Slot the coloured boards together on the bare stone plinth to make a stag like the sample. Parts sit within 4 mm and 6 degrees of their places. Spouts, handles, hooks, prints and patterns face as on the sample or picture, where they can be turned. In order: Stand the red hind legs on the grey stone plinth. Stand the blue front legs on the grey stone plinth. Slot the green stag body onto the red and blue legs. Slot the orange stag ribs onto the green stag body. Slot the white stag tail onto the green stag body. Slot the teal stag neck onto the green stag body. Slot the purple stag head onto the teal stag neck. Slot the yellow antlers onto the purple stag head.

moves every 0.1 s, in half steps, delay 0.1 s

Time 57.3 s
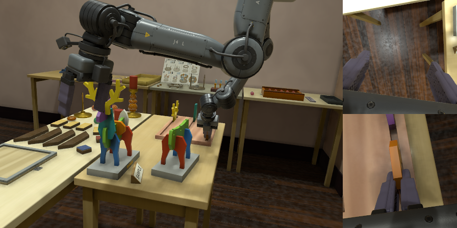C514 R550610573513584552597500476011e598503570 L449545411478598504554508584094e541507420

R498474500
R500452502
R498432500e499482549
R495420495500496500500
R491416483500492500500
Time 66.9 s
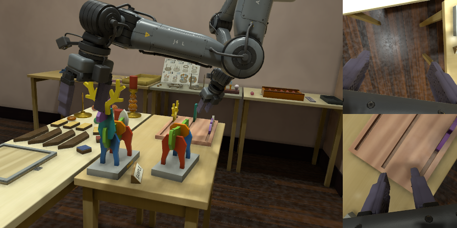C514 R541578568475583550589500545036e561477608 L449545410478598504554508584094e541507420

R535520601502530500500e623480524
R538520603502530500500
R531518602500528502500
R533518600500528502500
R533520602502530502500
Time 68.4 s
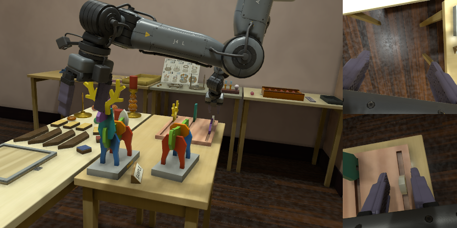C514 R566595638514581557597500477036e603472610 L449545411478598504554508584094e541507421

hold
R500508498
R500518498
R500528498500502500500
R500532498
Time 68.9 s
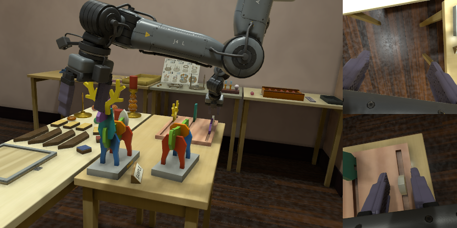C514 R566597637514581557597500477036e603474609 L449545411478598504554508584094e541507421

R499530496
R498524498
R500514500
hold
hold
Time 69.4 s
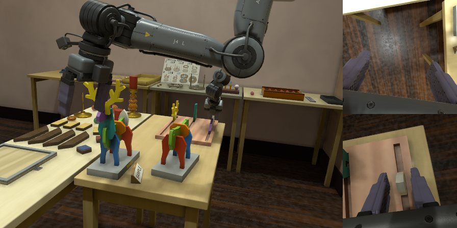C514 R566604637514581557597500476036e600479606 L449545410478598504554508584094e541507421

hold
R500500500500500502464
hold
hold
hold
hold
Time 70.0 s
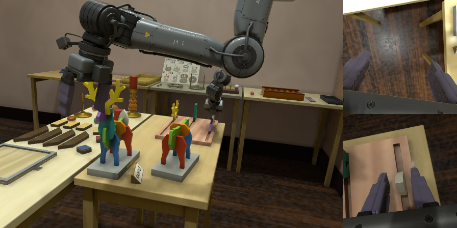C514 R566604637513581557597501476036e600479606 L449545411478598504554508584094e541507421

hold
hold
hold
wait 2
R500488500
R500474500
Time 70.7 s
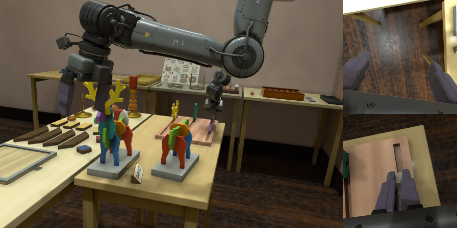C514 R566604637513581557597501476010e600479606 L449545410478598504554508584094e541507421

R498454500
R498436498
R493428485500496500500
R486430468500490500500
R476444446500484500500
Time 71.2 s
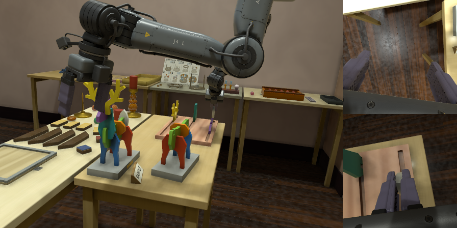C514 R565588635512581557598501479010e605469612 L449545411478598505554508584094e541507421

R468460425500480500500
R462472407498476500500
R459476402498474500500
R457478400500474500500
R457480400498474500500
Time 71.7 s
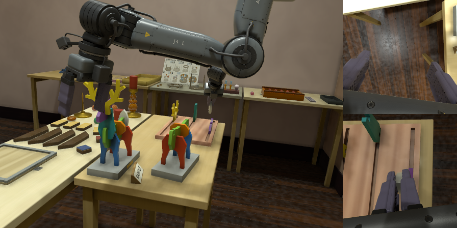C514 R555578612499582558600501500010e603464616 L449545411478598504554508584094e541507421

R460480404498474500500
R463480411500476500500
R463480409500476498500
R462480405498474498500
R461480403498474498500
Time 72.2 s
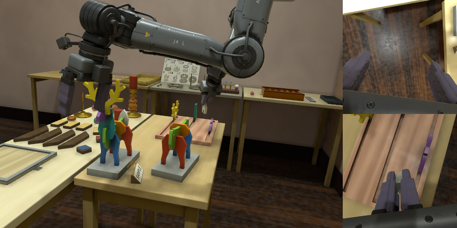C514 R544572585486582555597501524010e583468617 L449545411478598504554508584094e541507421

R461478401500472498500
R461478400500472500500
R458478398498474500500
R458478398498474498500e441534454
R460478398500472498500
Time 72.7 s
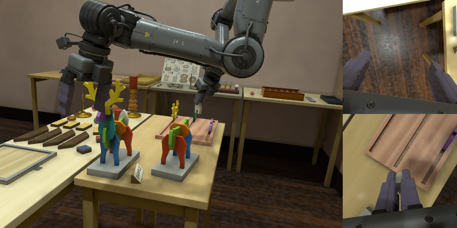C514 R532566558473583548588501548010e560475610 L449545411478598504554508584094e541507421

R458478398500472500500
R458478398498474500500
R458478398498474498500
R458478398498472498500
R460478398498472500500
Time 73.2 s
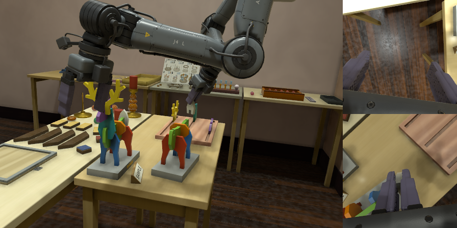C514 R521560529462584539572500569010e547484595 L449545411478598504554508584094e541507420

R459478400500474500500
R458478398500474498500
R460478396498472498500
R460478398498472500500e475516431
R461480401500474500500e477512431
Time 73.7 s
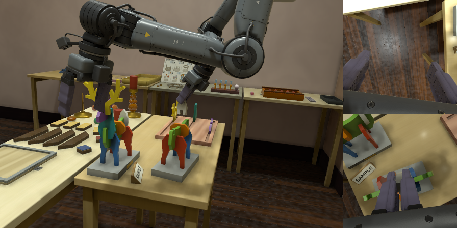C514 R510554501454584527552500586010e541492577 L449545411478598504554508584094e541507420

R468492415500478500500e485512440
R478510435498482498500e493510452
R484526458498488500500
R490536479500494500500
R497536493
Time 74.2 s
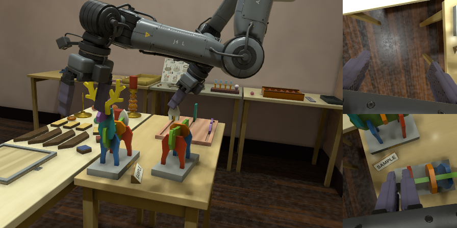C514 R503556482450585519537500593010e537495561 L449545411478598504554508584094e541507420

R500526500
R500514502
hold
hold
hold
R500502500
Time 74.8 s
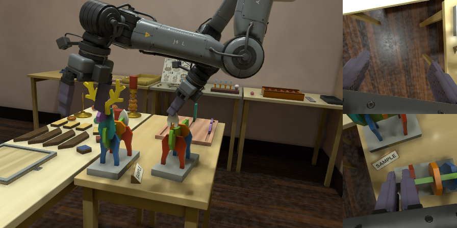C514 R503561482451585519536500593010e538495560 L449545410478598504554508584094e541507421

R500506500
R500510500
R500512500
R502512500
R502512500
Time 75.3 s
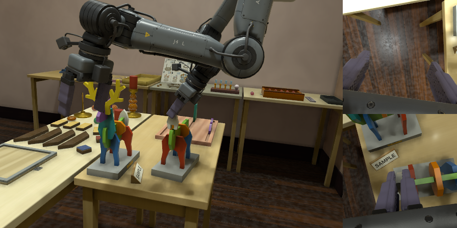C514 R503563482451585519537500593010e538495559 L449545411478598504554508584094e541507421

R500512500
R500512500
R502514502
hold
R500504500
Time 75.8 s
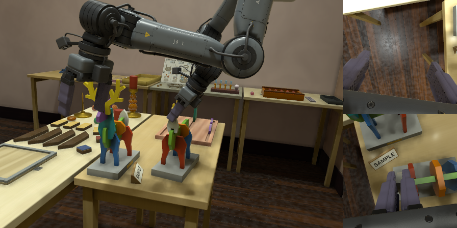C514 R503566482450585519537500593010e538496558 L449545410478598504554508584094e541507421

hold
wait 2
R500508502
R502512500
R504514499501500504500
R504514501503500506500
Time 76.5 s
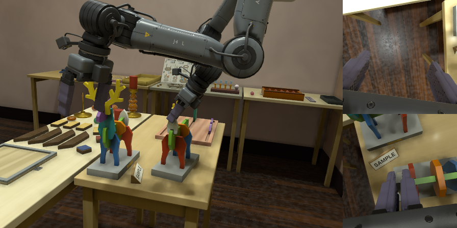C514 R503567482449584519537500593010e537496558 L448545411478597504554508584094e541507421

R504514501503500506500
R504512499503500506500
R502510500
R502510500
R500512502
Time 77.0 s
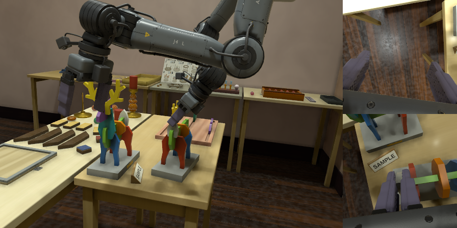C514 R503570481446581521537500593010e534494555 L449545410478598504554508584094e541507421

R500512502
R502510502
R502510502
R503508504
R503508504
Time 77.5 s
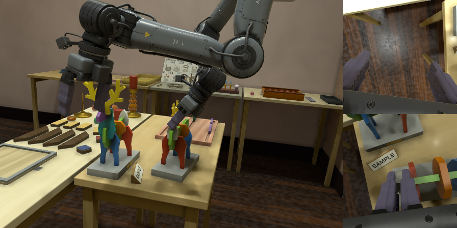C514 R503572481445581521537500593010e535494554 L448545410478598504554508584094e541507421

hold
hold
R502504502500500500526
R500500500
R500500500
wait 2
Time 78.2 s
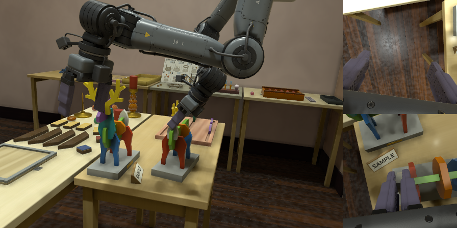C514 R504572482445581521537500593016e535494554 L449545411478598504554508584094e541507420

hold
hold
hold
R500492500
R500480500
R500464500
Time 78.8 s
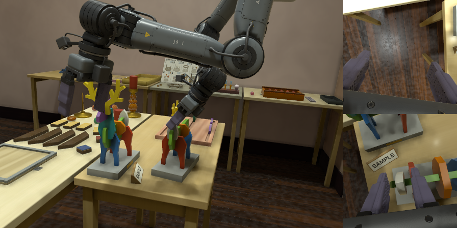C514 R504571482445581521537500593036e535494554 L449545410478598504554508584094e541507420

R500452502
R502446510500502500500
R504450524500506500500
R509464545500510500500
R513482567500516500500
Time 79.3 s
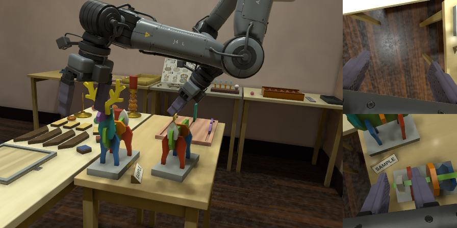C514 R504558484446581522538501592036e533493560 L449545410478598504554508584094e541507421

R517498588500520502500
R521510602502522502500
R522516608502524500500
R522518608500524500500e519478570
R522516608500524500500e521474569
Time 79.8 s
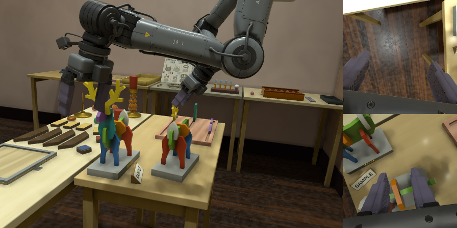C514 R509558508451581532555500584036e537489578 L449545411478598504554508584094e541507421

R522516608500524500500e529474568
R524516607500526500500e537474566
R524516607500526500500e540474564
R524516607500524500500e546472561
R522516606502524500500e552472557
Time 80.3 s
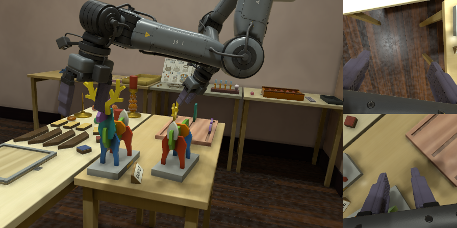C514 R515563538460581542573501568036e545481597 L449545411478598504554508584094e541507420

R522516606502524500500e559474552
R524516607500524500500e566476549
R524516607500524500500
R524516605500524500500
R524516603500524500500
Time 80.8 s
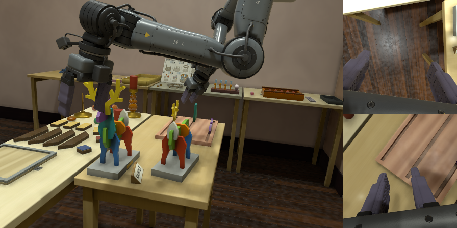C514 R522567568471581551587501549036e562474611 L449545411478598505554508584094e541507420

R524516603500524500500
R524516603500524500500
R522514604500522500500e587490500
R522514606500522500500
R520512606500524502500
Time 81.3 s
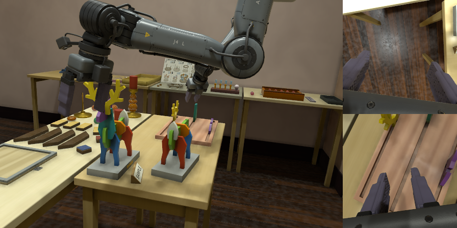C514 R529572597484581556596500528036e590471615 L449545410478598504554508584094e541507420

R524514605500526502500
R522514606500526502500
R522514608500524500500
R522514606502524500500
R522514604502524500500
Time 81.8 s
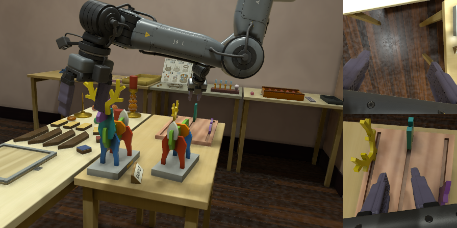C514 R535576627497581558600500505036e603472611 L449545410478598504554508584094e541507421

R524514603500524500500
R523516600500524500500
R519518592500522500500
R516520572500518500500
R512520553500512502500
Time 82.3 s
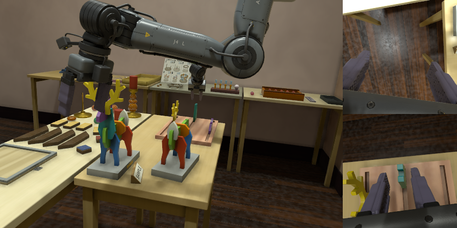C514 R541581654510581558598500482036e601476608 L449545411478598504554508584094e541507421

R506518529500506502500
R502512512
R500506502
R500502500
hold
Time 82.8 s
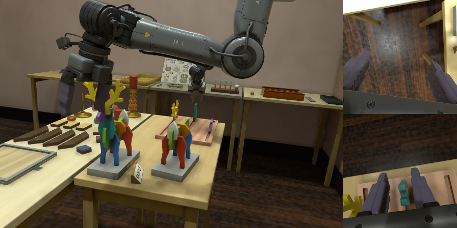C514 R543585662513581557597501477036e597479607 L449545410478598504554508584094e541507420

hold
R500508500
R500518500
R500534500
R500546500
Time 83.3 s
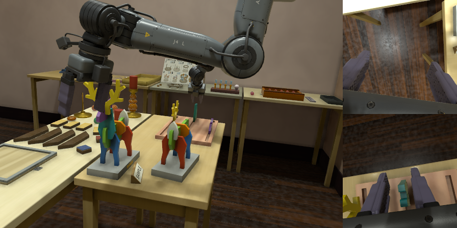C514 R543588662513581557597501477036e596480607 L449545411478598504554508584094e541507421

R498554498
R498556498
R500550498
R500540500
R500526500
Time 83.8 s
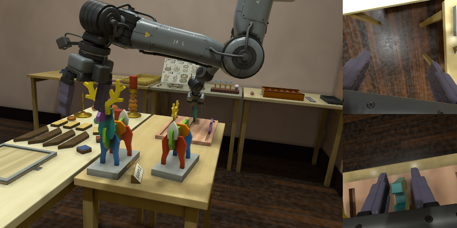C514 R543602662513581557597501477036e586487601 L449545410478598504554508584094e541507420

R500516498
R500508500
R500502500500500498500
hold
hold
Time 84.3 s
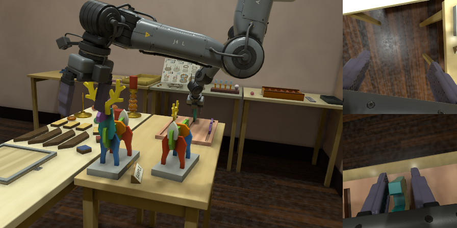C514 R543605662514581557597500477036e581489599 L449545410478598504554508584094e541507420

R500500500500502500464
R500500500
hold
hold
hold
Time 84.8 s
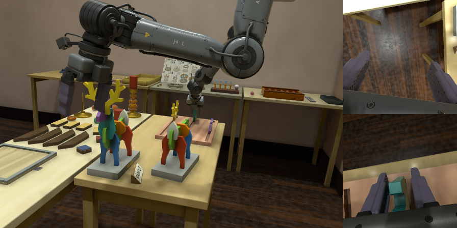C514 R543605662514581557597500476031e581489599 L449545411478598504554508584094e541507421

hold
hold
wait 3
R500490500
R500476500
R502454502
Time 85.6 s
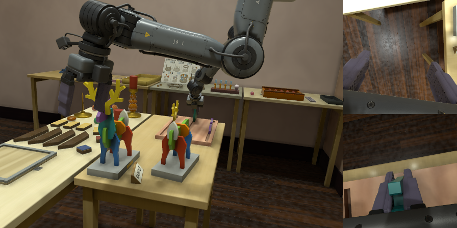C514 R543604662514581557597500476015e582489599 L449545410478598504554508584094e541507420

R500436498
R495428485500496500500
R492430467500490500500e559464521
R487444443500484500500
R481460422498478500500
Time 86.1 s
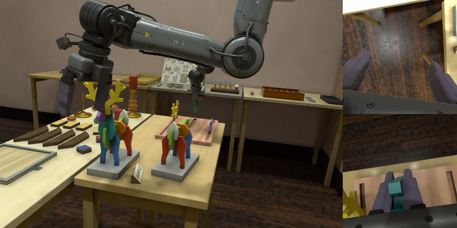C514 R542587658512581558598500480015e596480606 L449545411478598504554508584094e541507421

R476472407498472500500
R477478399498470500500
R476480395498470500500
R474480395498470500500
R474480397500470498500
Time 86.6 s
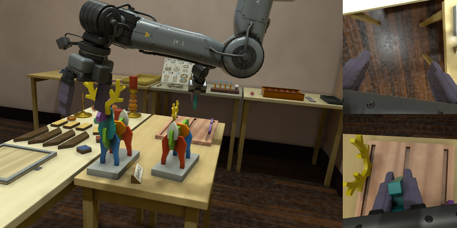C514 R536579633497582558600500505015e603472611 L449545411478598504554508584094e541507421

R474480395500470498500
R474480393498470500500
R474478395498468500500
R476478395498468500500
R478480394498470500500
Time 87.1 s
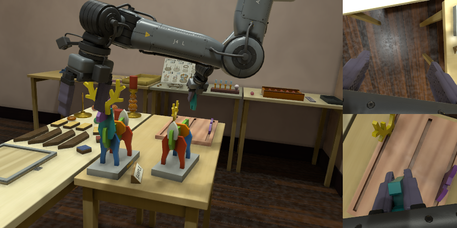C514 R529573603480582553594500534015e595469615 L449545410478598504554508584094e541507421

R478482394498470498500
R478482396500470498500
R480480394500472498500
R478480392498470498500
R478480392498470498500
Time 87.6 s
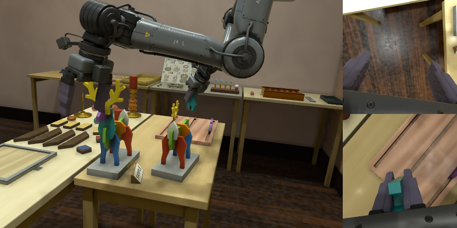C514 R523567574467583545580500559015e572473614 L449545411478598504554508584094e541507421

R480480394500470500500
R480478394500470500500e383506443
R478478394500470498500e416510441
R482480393499470496500e438514442
R480480392500470498500e451516444
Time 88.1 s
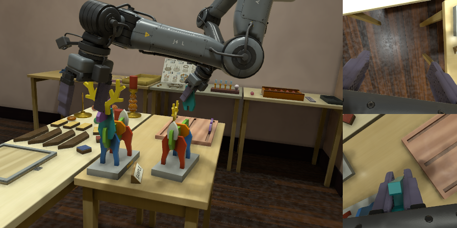C514 R516561544456584532560501580015e540474600 L449545411478598504554508584094e541507421

R479486400500472498500e470520451
R484494414498474498500
R490508439498482498500
R493516463500490500500
R494518481500494500500
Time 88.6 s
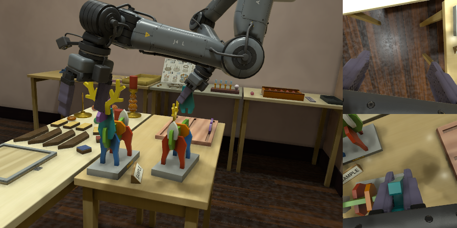C514 R512559520451585521539500592015e534480588 L449545410478598504554508584094e541507420

R499516492
hold
R500502502
hold
hold
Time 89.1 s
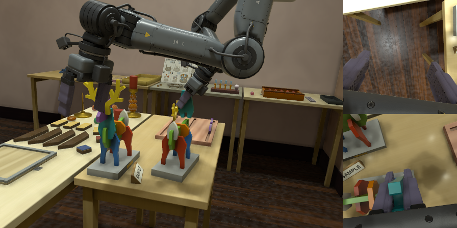C514 R511562517450585519536500593015e536483586 L449545410478598504554508584094e541507420

R500506500
R500510500
R500512500
R500510500
R502512500
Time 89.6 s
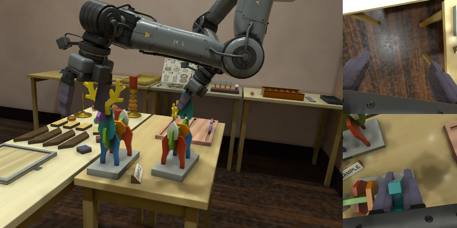C514 R511564517450585520537500593015e537484586 L449545411478598504554508584094e541507420

R502512500
R500512500
R500514502
hold
hold
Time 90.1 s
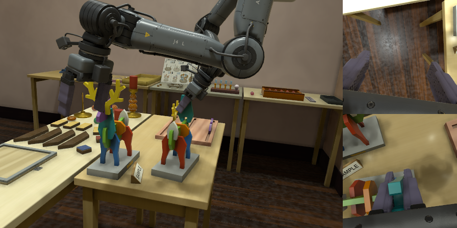C514 R511567517451585519537500593015e539486586 L449545410478598504554508584094e541507420

R500502500
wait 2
R500506500
R502512500
R504512499501500504500
R504512499501500506500
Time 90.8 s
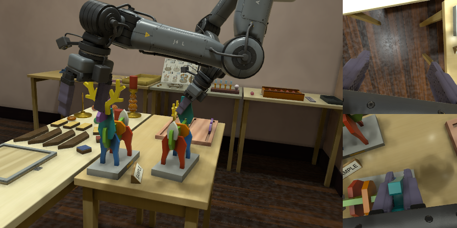C514 R511568517450585519537500593015e540487585 L449545411478598504554508584094e541507420

R502510500503500507500
R504510499503500507500
R502510500503500506500
R500512500
R500514500
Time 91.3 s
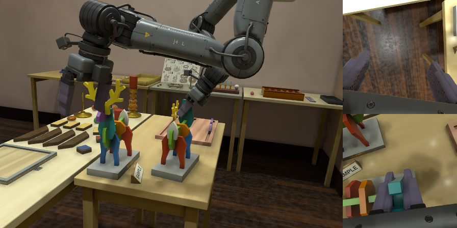C514 R512571517445581521536501593015e532485579 L449545411478598504554508584094e541507420

R500514502
R500512500
R502512500
R502510500
hold
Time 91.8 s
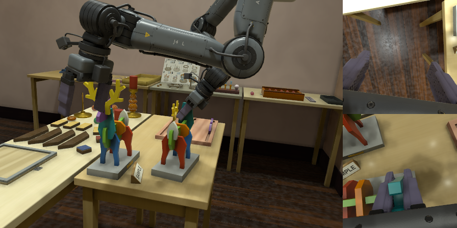C514 R512574517445581521537501593015e534487579 L449545411478598504554508584094e541507420

hold
R500502500500500500521
R500500500
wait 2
R500500500
hold
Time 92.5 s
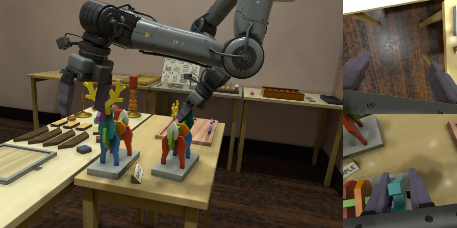C514 R512574517445581521537500593036e534487579 L449545411478598504554508584094e541507420

hold
hold
R500488500
R500474500
R498452498
R498432500
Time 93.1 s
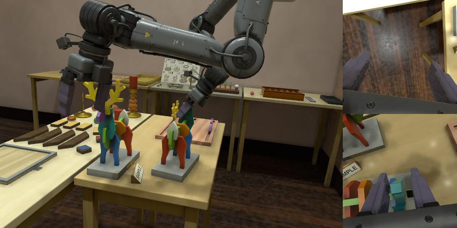C514 R512570517445581521537500593036e532485579 L449545411478598504554508584094e541507420

R500418502
R503414506500504500500
R508430519500510500500e473454521
R517456537500516500500e501472538
R528492560500526500500e526490550
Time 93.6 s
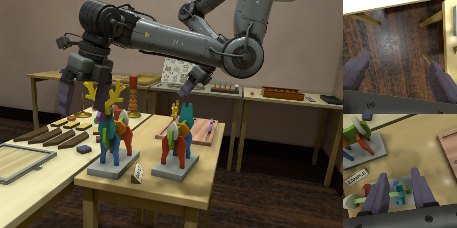C514 R513549520446581523541501591036e520471581 L448545410478597504554508584094e541507420

R535520577500534498500e547504556
R543538588500538498500e564512561
R546546593500540498500e575514563
R546548593500540498500e585512561
R548548593500540498500e590510558
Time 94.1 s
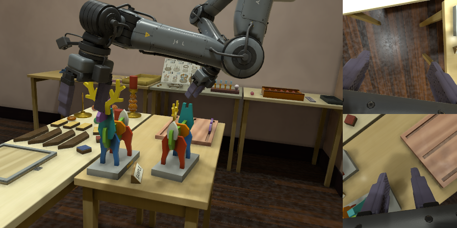C514 R524557542458582540569501572036e533472597 L449545411478598504554508584094e541507421

R548550593500542498500e587508549
R548548593500542500500e589506540
R548548591498540500500e598506534
R547548589498540498500
R543542579498536498500
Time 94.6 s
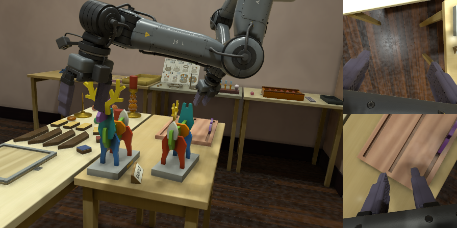C514 R537570568477582552592500540036e559474610 L449545411478598504554508584094e541507421

R538538570498532500500
R533536567500530502500
R533534565500528500500
R533534565498528500500e594504480
R536536571498532500500e581502479
